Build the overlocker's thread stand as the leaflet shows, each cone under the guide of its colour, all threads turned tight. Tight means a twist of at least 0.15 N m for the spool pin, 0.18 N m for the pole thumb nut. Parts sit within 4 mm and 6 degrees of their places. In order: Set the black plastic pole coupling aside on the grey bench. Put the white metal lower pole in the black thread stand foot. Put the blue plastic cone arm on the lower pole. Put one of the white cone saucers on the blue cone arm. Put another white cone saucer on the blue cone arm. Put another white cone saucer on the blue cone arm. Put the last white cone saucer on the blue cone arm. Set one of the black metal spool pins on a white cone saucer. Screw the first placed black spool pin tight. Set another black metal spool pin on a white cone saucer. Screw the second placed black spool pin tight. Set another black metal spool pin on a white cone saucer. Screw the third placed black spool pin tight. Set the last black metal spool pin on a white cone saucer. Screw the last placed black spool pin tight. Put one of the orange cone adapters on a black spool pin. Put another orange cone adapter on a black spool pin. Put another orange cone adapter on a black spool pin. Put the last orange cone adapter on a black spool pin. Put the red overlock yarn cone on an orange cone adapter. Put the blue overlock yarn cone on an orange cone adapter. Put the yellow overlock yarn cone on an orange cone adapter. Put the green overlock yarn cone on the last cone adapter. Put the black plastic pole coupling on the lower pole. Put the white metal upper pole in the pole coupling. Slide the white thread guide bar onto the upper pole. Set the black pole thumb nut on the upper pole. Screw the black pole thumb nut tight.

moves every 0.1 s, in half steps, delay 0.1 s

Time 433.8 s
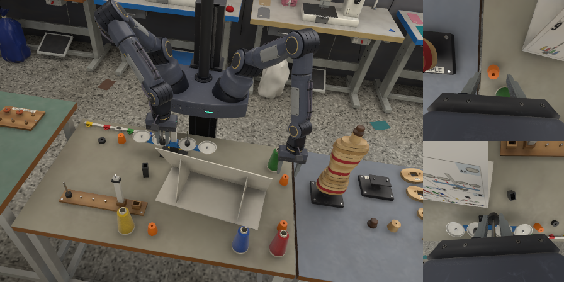C545 R469728479500600500400500501023e422625525 L597760472498599486401500514060e586630509

R571500537501464498500
R569500537500462500500
R569500537500462500500
R569502538500464500500
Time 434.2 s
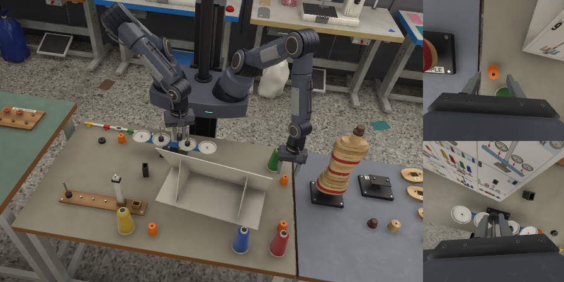C545 R484728487500600500404500473023e428625521 L597760472498599486401500514060e586630509

R567502536500464500500
R566504535501464498500
R559510530501464498500
R555518529499464497500
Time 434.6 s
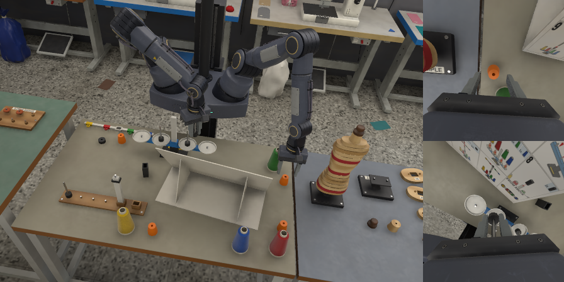C545 R499730494500600500415500447023e437627517 L597760472498599486401500514060e586630509

R550530527498468499500
R543546526500474500500
R533568520500486500500
R523580513
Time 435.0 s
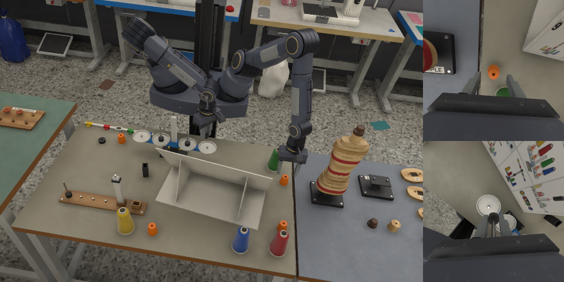C545 R510738500500600500428500430023e446632511 L597760472498599486401500514060e586630509

R511566509
R502540505
R499518504
hold
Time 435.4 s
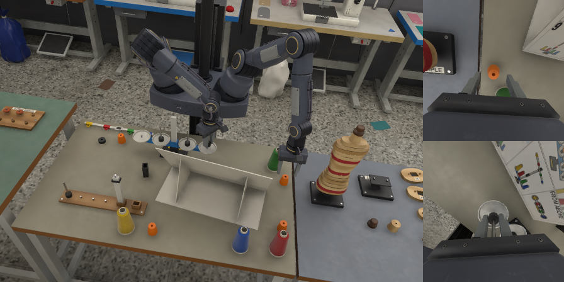C545 R512751501500600500429500430023e454639506 L597760472498599486401500514060e586630509

R497500501
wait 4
R497498503
hold
hold
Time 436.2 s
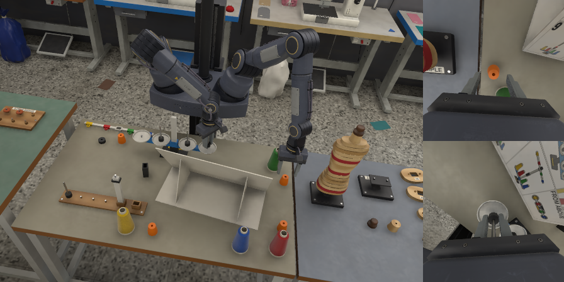C545 R512751501500600500429500430023e454640505 L597760472498599486401500514060e586630509

hold
R499500504
R500504506
R500508506
R500508504
R499506504
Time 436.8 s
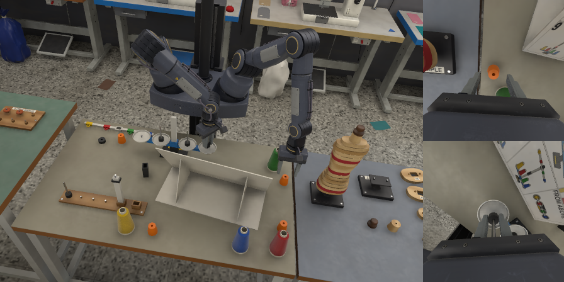C545 R512752501500600500429500430023e455640505 L597760472498599486401500514060e586630509

R497506501
R497508501
R499510502
hold
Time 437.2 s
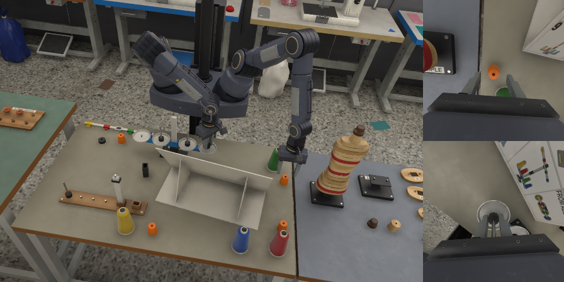C545 R512754501500600500429500430023e456641505 L597760472498599486401500514060e586630509

hold
R499498502501504498500
R499498502501524498500
R499498502500550500500
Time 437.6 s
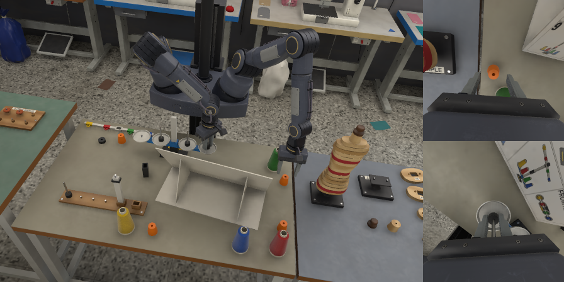C545 R512755502500600500428500431023e456642504 L597760472498599486401500514060e586630509

R501500503498578499500
R501498503498600499500
R499498502500608500500
R499498502500608500500
